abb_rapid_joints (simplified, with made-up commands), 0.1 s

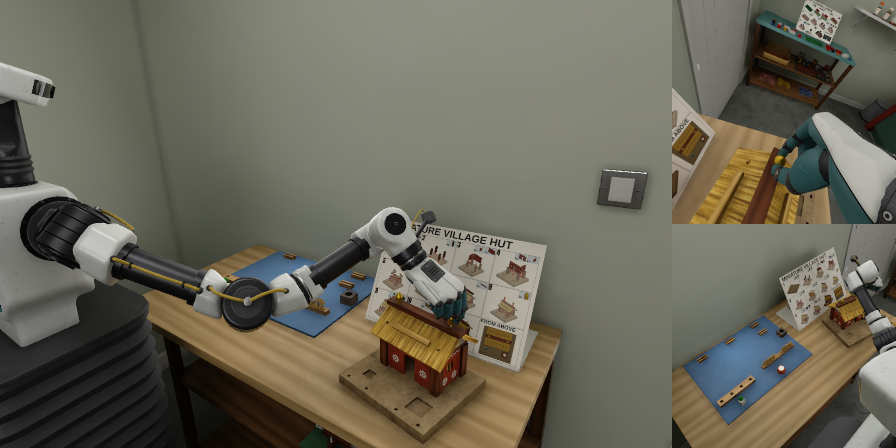R joints 43 50 62 4 -87 80, 458 -732 192, 25 -7 -97, -22 -98 2, 2, tips 16 35 124, 16 60 125, 6 45 63, -10 43 56, -22 42 51. Torso joints 322. Base. Camera -269 -998 665, 75 57 -33, 59 -81 -5
MoveAbsJ [42.9,50.0,61.7,3.6,-87.5,79.5], v10, fine, tool0;
g_MoveTo 2.3;
Set_thumb [15.7,35.4,123.9];
Set_index [15.6,60.0,125.2];
Set_middle [6.2,45.3,62.9];
Set_ring [-9.9,42.7,56.2];
Set_little [-21.9,42.0,51.2];
Set_torso [322.0];
Set_base [0.0,0.0,0.0];

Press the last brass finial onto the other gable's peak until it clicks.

MoveAbsJ [42.3,50.0,61.6,3.7,-87.0,80.0], v30, fine, tool0;
g_MoveTo 0.0;
Set_thumb [17.2,48.1,119.5];
Set_index [17.5,46.6,120.3];
Set_middle [6.1,45.3,62.8];
Set_ring [-10.0,42.9,56.1];
Set_little [-21.6,42.0,51.1];
